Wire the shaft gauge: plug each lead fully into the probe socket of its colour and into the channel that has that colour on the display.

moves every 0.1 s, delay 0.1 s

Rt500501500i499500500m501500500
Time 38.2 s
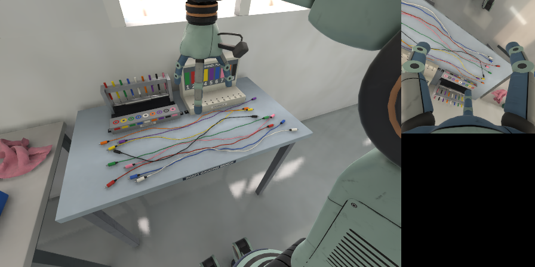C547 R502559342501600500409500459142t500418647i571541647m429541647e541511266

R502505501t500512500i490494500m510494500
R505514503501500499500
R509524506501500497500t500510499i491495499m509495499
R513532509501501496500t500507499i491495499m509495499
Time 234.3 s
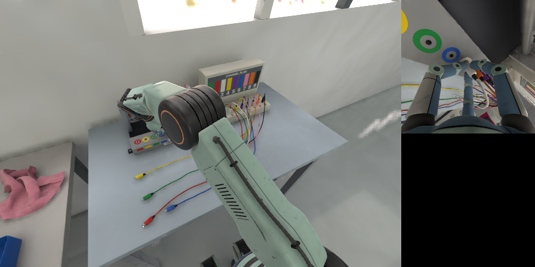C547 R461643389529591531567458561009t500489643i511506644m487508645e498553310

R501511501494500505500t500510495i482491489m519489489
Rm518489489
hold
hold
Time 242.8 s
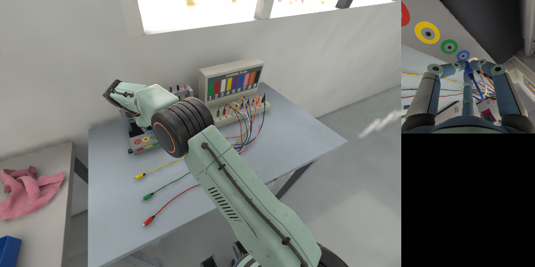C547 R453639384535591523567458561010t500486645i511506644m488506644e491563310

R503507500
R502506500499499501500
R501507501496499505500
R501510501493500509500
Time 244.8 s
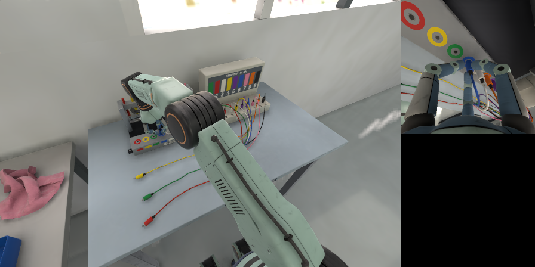C547 R451638383514599505574486566017t500483645i513508644m485508644e497559313

R486485465493501508500t500498501i502500501m499500501
R494494455493502508500t500497502i505502503m496503503
R502500451494502508500t500497501m497502502
R508503451495503507500t500499501
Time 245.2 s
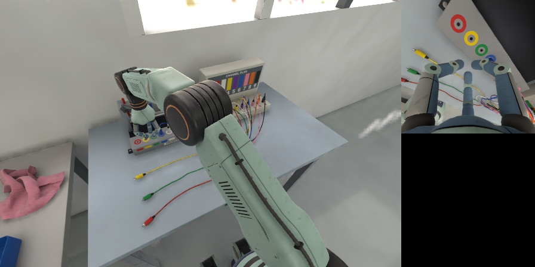C547 R446633366501600495576502565021t500481646i516509645m484509646e502545305

R511506451496503506500i500501501m500500501
R511507452497503506500
R511507452497503506500t500504498i495497498m504497498
R512508452496503505500t500501500i499499500m501499500
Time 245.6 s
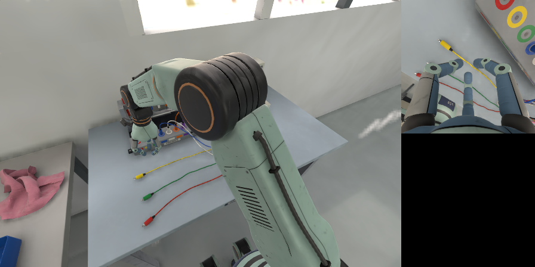C547 R450635344491599491578513562023t500481647i517510647m483510647e510531294

R511509451496503505500t500504499i496497498m505497498
R510511453496503505500t500498501i501501501m499501501
R508514459497502505500t500499501m499501501
R506515468497502504500i502501501
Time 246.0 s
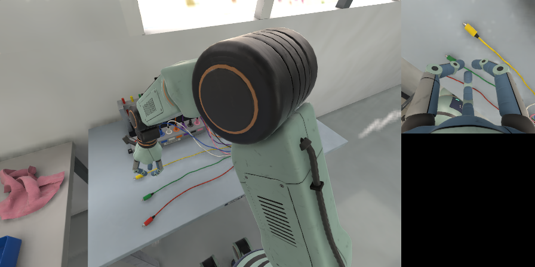C547 R454640324483598487579522557018t500483646i515508646m486508646e516524287

R503513479498501503500
R501510488498501502500
R500505494499500501500
hold
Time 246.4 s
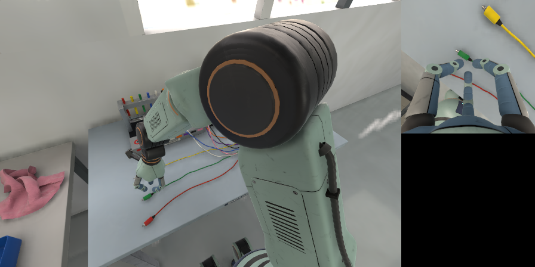C547 R455645315478596485579526555020t500482647i516509647m484509647e516523285

hold
hold
hold
R496509497500501499500
R493517495501501498500
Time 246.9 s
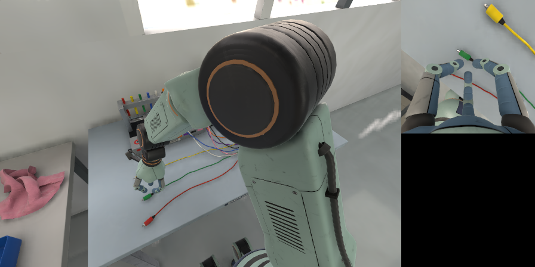C547 R455645315478596485579526555020t500482647i516509647m484509647e515524286

R492519495502500498500
R494518496502500498500
R497514497
R498511499
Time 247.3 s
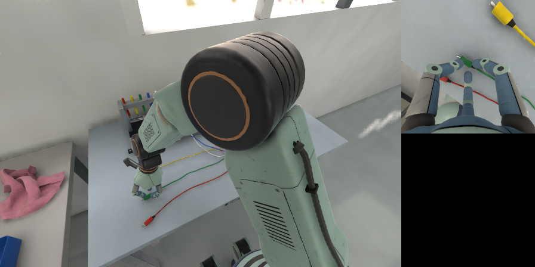C547 R452653313482597487580523556020t500482647i516509647m484509647e510527288

R498508498
R497507496
R496508496498500501500t500498501
R497508497496500504500i499500500m501499500
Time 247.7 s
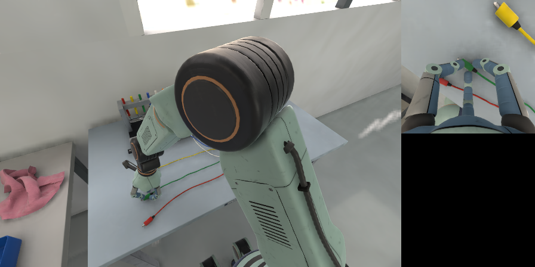C547 R450654312480597487580524555020t500482646i516509647m484509647e509528288

R499507498493500509500t500503499i495497498m505497498
R501507500491500513500t500504499i493496497m508496497
R503507501490500514500
R503506502489500515500m505498498
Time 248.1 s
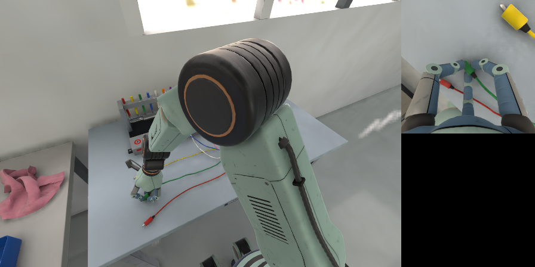C547 R449655311465591476575542551014t500485645i513507645m487507646e511529293

R503506502489500516500m504498498
R502505501490500515500m503499498
R500504501494500509500t500505498m504499498
Rt500507497i495500498m505499498
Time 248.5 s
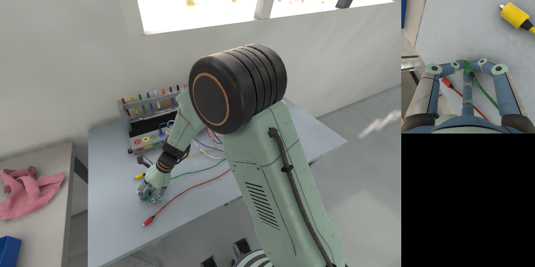C547 R450656311447577463563564543013t500484646i512505645m488505645e512534300

R499502500500500501500i494499498m506499498
Rt500508497m507499498
hold
R499501500t500509496i492497496m509497496
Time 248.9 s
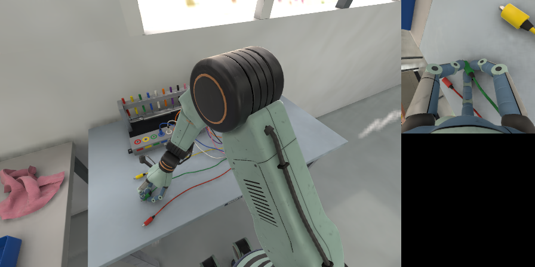C547 R450656312446576463562565543012t500485645i512506645m487505645e512534301

R499493501501500498500t500510495i491496495m511496495
R499482504503499496500t500511494i490495494m512495494
R499472510505499493500i488494493m512493493
R499469516507499490500t500511494i487493492m513492492
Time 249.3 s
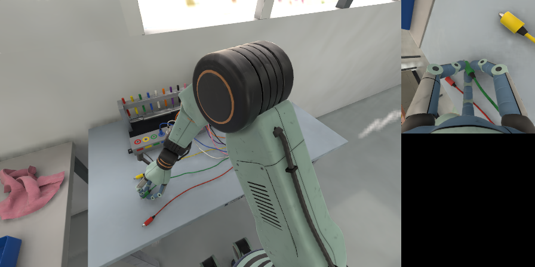C547 R450649314451580466566560546011t500487644i512506645m488507645e515529296

R498474522509498488500i487492492m514492491
R498479527510498486500t500512494i486492492m515491491
R498484531510498485500t500513493i485491491m516491490
R499488531510498486500
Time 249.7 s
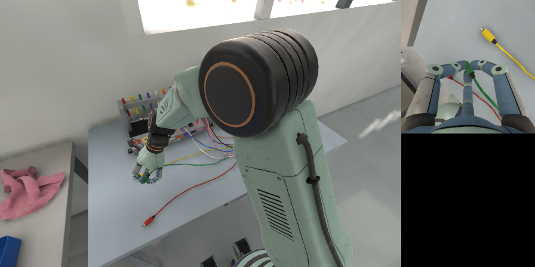C547 R450640325469592477574539555010t500487644i511506644m488506645e515527292

R499491532511498486500
R498492531512499486500
R498492532512499485500
R498493532511498486500
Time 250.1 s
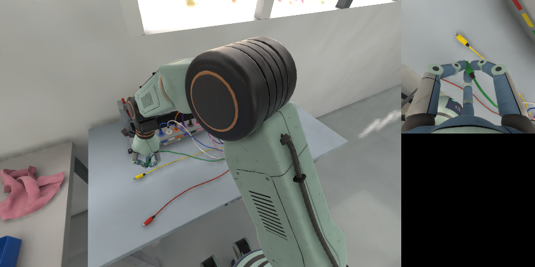C547 R450636340490599492578512561010t500487644i511506644m488506645e510530293

R498493532511498486500
R498494533512498486500
R498495533512498486500
R497496534512498486500
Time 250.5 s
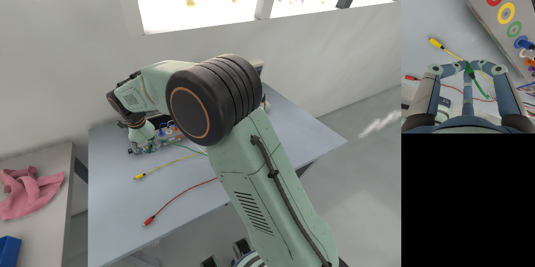C547 R450633355511599509576486563010t500487644i511506644m488506645e503537297

R495499536512498486500
R494502537512498486500
R492507537510498488500
R491510532508498491500
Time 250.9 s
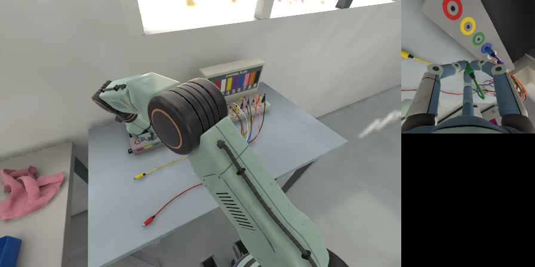C547 R448633372529592525569462561010t500487644i511506644m488506645e493550302

R493510524505499494500t500514492i485492491
R496507514503499497500
R499504506
R499501502
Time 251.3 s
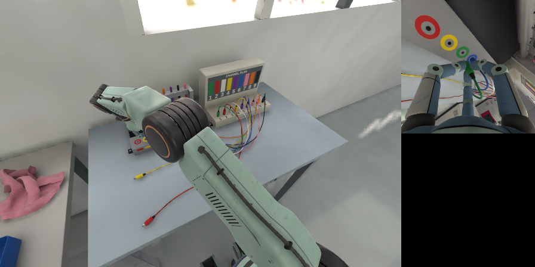C547 R446636379534589530566454559010t500487644i511506644m488506645e488559305

R499500500501500500500
R500500500
R500500500
hold
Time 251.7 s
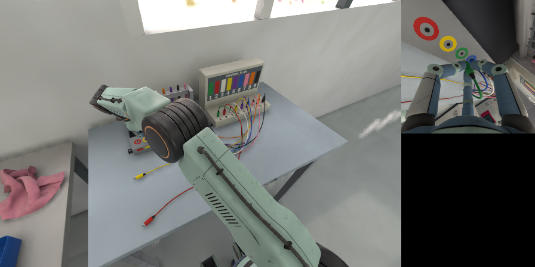C547 R446636379534589531566454559010t500487644i511506644m488506645e488559305

hold
R496505502499500501500
R493509504499499502500
R496509503
R500507501
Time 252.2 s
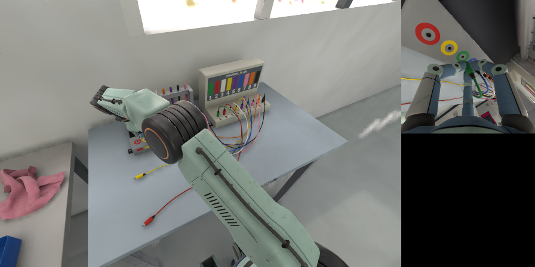C547 R444638380533590530567456560010t500487644i511506644m488506645e487562306

R503506500
R502506500499500501500
R501508501497500503500
R501510501495500505500
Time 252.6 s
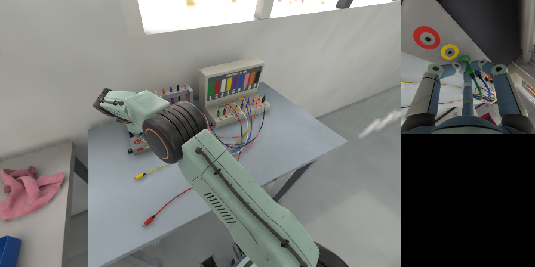C547 R444641380531590529567457560010t500488644i511507644m488507645e488562307

R501512501493500507500
R500513501492500508500
R500513500494500506500i485489491m516488491
R499511500497500503500t500508496i484489489m518488489
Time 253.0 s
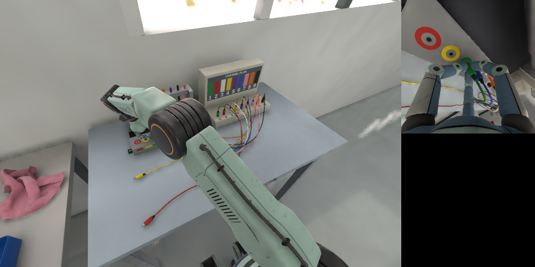C547 R444643381522595521571469563009t500491642i511508644m488509644e491561310

R499511500498500501500
hold
hold
hold
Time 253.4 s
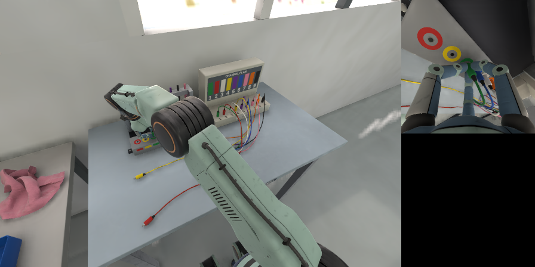C547 R444643381521596520571471564009t500491642i511508644m488509644e491561310

R500508500t500504498i490493495m511492494
R500506500t500501499i498499499m502499499
R499505500t500499500i501501500m499501500
R499503500499500501500
R500496500496500504500
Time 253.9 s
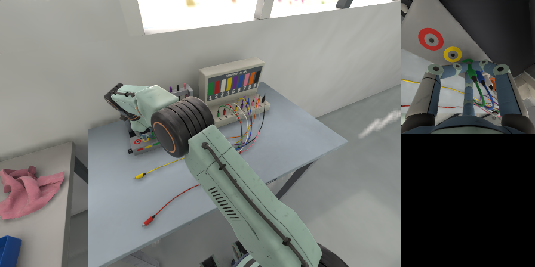C547 R444644380520596519571472564013t500490642i513509644m486510645e491561309

R501490501493500507500i499499500
R501487502492500509500
R501487502491500510500m502499499
R503487502491500510500i498499499
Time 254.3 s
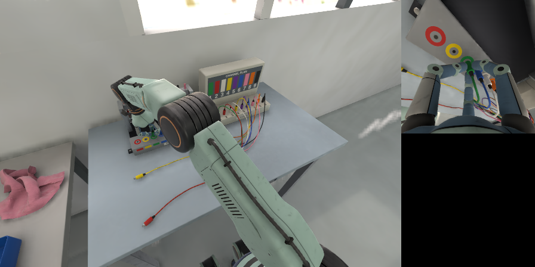C547 R444639380508599508574489566013t500490642i513509645m486510645e496559312

R503487503492500509500m503498499
R502492502495500505500t500499500m502499499
Rt500495502i502501501m498500501
Rt500493503i504501502m496501502
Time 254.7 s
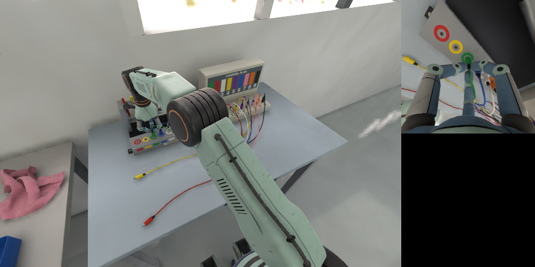C547 R445636381500600500574500567011t500488643i512508644m488509644e499558314

Rt500497504i501499503m499499503
Rm501498502
Ri498498501m503498501
Rt500504501i496497500m505497500
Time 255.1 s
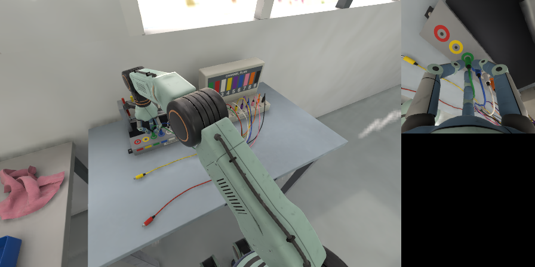C547 R445636381500600500574500567015t500485646i513508647m487508647e499559314

Rt500505500i495497500
Rt500502499i497499499m503498498
Rt500507496i490495495m510494494
Rt500512494i484491490m517490490
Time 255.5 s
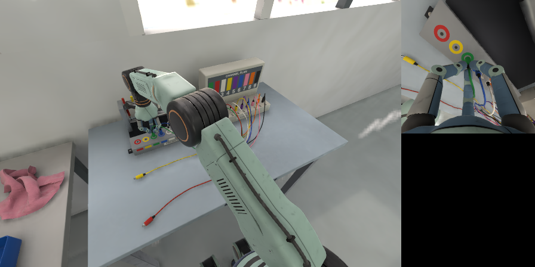C547 R445636381500600500574500567005t500490645i509505646m490505646e499559314

Rt500515493i480489487m521488487
Rt500511494i483491488m519490488
Ri483491489m518491488
Rt500509495i485492491m516491490
Rt500508496i486493492m515492491
R500501500i487493492
R500502500t500507496i487494492m514493492
R500505500i488494493m513493493
R500510500t500506497m512494493
R500514500i489495494
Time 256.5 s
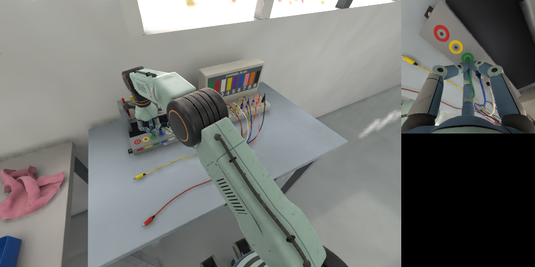C547 R445636381500600500574500567002t500492645i508504646m491504646e498559314

R499517500
R499515500
Rt500507496i487494492m514493492
Rt500509495i485493491m516492491
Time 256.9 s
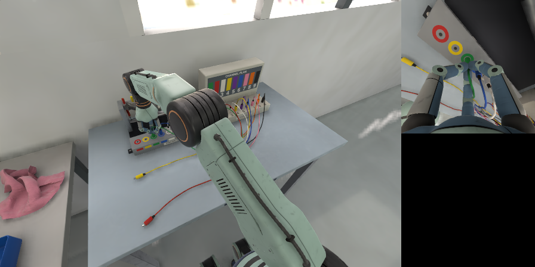C547 R445637381500600501574500567002t500492645i508504646m491504646e498559315

Rt500510495i484492490m517491490
Rt500512493i481490487m520489487
Rt500513493i480490487m521489486
R499512500
R499507500t500507496i487494491m514493491
R499501501t500495500i500501498m501501498
R499499501t500487502i509507501m491506501
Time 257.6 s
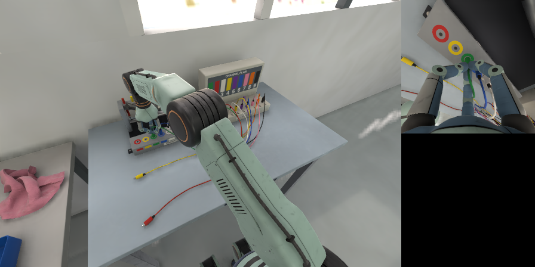C547 R445637381500600500574500567003t500491644i509504645m491504645e498559314

R499496500t500486502i511508502m490507501
R497489497499500501500i511507502m489508502
R494482493t500496501i505503501m495503501
R486479486496500504500m499501500
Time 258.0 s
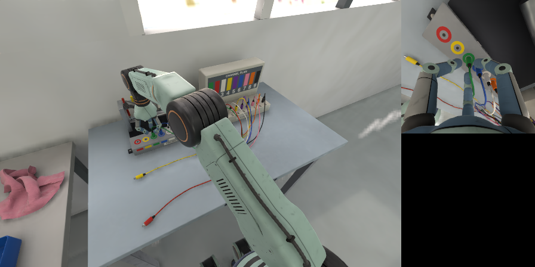C547 R443633379499600499574501567029t500478646i519511647m480512647e498558313

R481480478493500507500i499499500
R486491467493503508500t500504499i495497498m505497498
R494503456493506508500t500503500i498499500m503498500
R503511453495507506500t500504499i496498499m503498499
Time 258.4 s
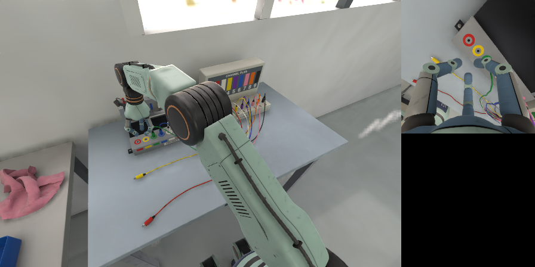C547 R437629365488599490576516563023t500480646i517510646m483510646e501548308

R508517454496508504500t500502500i499500501m501499501
R511521455497509504500t500503499i497498499m503498499
R511522458497508503500t500499500i501500500m499501500
R508522464497506503500t500503499i496498498m503498498
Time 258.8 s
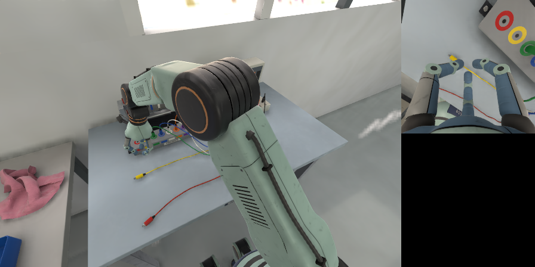C547 R441637346481597488582523552019t500482646i515509646m485509646e507535298

R505522471498505503500t500499501i501500501m499501501
R503517481499503502500t500503499i497498499m503498499
R501512489499501501500t500503498i495497498m505497498
R500506496t500499501i501501501m499500501
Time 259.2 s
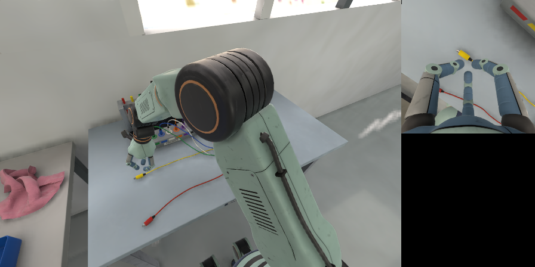C547 R442645336476596487584527547014t500484645i513507645m487507645e508533296

R500502499
hold
hold
R500501500
hold
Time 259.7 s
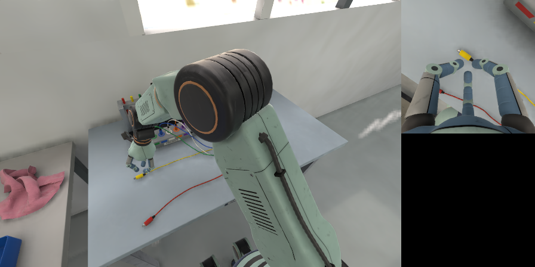C547 R442645336477596487584527547019t500482647i515509647m485508646e508533296

hold
hold
R496507498500502499500
R492515496501503498500
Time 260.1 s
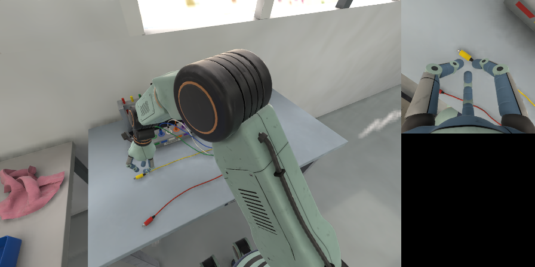C547 R441646336477596487585527546020t500482647i515509647m485508647e507534296

R491519496502502497500
R493517497502501497500
R496514498
R498511499
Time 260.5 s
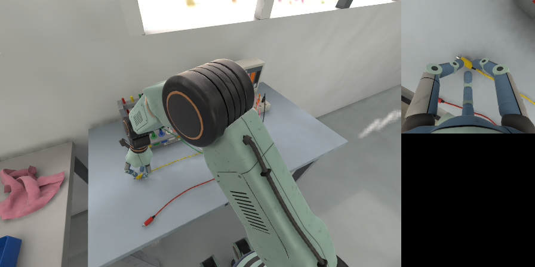C547 R439654335480598490586522545020t500482647i515509647m485508647e502538297

R498506499
R496505497
R495506497498500502500
R496506497496500505500t500498501i499499500m501500500
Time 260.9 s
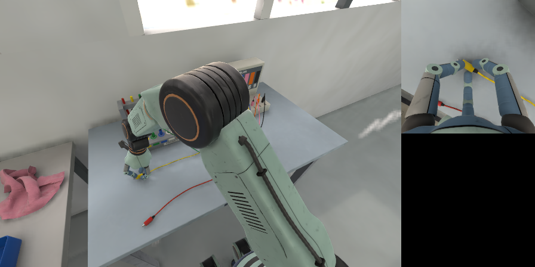C547 R437654334478597489586524545017t500486645i515509647m484509647e502538298

R498507498494500510500t500501500i495497498m505497498
R500507500493500514500t500504499i491495496m510495496
R503506501492500516500t500503499i494497497m507497497
R503506502491500517500i496498498m505498498
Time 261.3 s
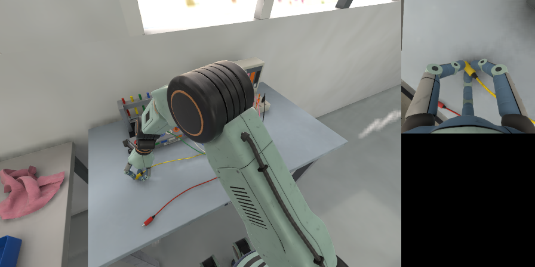C547 R436655333460589479579545541013t500485645i512507645m486507646e505539302

R503505502491499517500i496498498
R502505501492499516500t500505498i495498497m506498497
R500504501495500511500t500506498i494498497
Rt500507497i493498497m507498498
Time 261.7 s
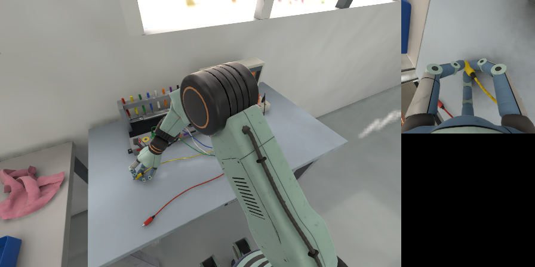C547 R437656333443576470567565536012t500485645i512505645m487505645e508543307

R499502500
hold
hold
R499492502501500498500t500509496i491496496m510497496
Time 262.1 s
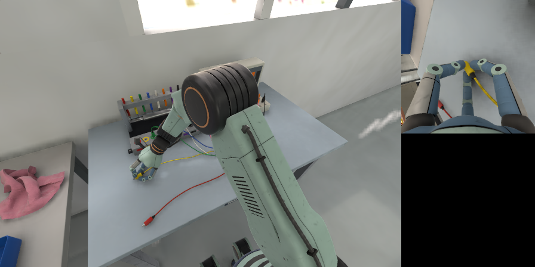C547 R437656334442576470567565535012t500485645i512505645m487505645e508543308

R499481504502499495500t500511494i488494493m512495494
R500472506505498492500t500511494i487493492m514493492
R500469509507498489500t500508496i489493494m512493494
R500473512508497487500
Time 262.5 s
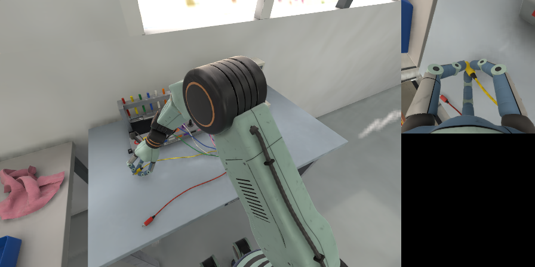C547 R437645337452584474573555541011t500487644i512506645m487507646e510537302

R500480514508497485500i489494494
R500485515509497484500
R500488515510496485500
R501490515511496485500t500510495i487493492m513492492
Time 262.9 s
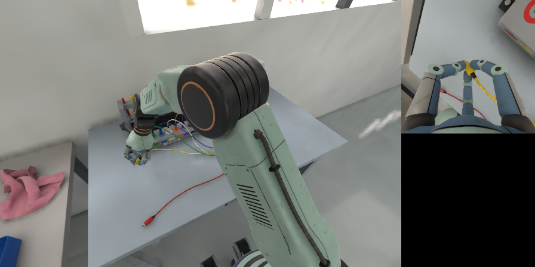C547 R438639343473595484580531551011t500487645i512506645m487507646e507536299

R501491515511497485500i488494493m512492493
R501493515511497485500t500511494i486493492m514491491
R501494515511497485500t500513493i484492490m516490490
R500494515512496485500t500511494i486493492m514492491
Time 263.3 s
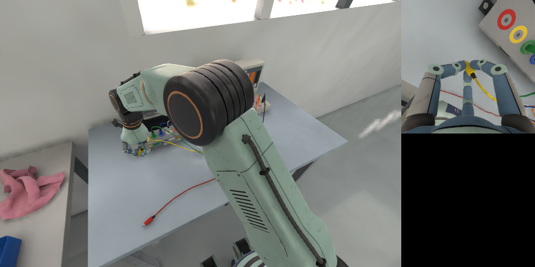C547 R439635350496600499582504558010t500487644i512506645m487506645e502539298

R500494516512496485500t500512493i484492490m516491490
R500495517512496486500t500513493i483491490m517490489
R499497518512496486500
R498499521512497486500
